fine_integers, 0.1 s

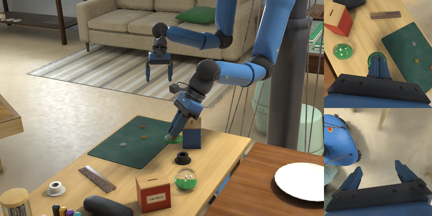R 439 -209 58, 11 8 -99, 98 -16 10, 94. L 609 411 119, 55 0 -84, 1 -100 0, 6. Base. Camera 1038 1546 768, -30 -86 -42, -94 35 -5
43944,-20852,5785,23735,20312,2099,9400,60911,41110,11917,-30093,-158,-8996,581,0,0,0

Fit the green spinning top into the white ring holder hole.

43967,-20850,5764,23736,20312,2098,9400,60927,41121,11887,-30081,-165,-9006,19,171,-59,-12
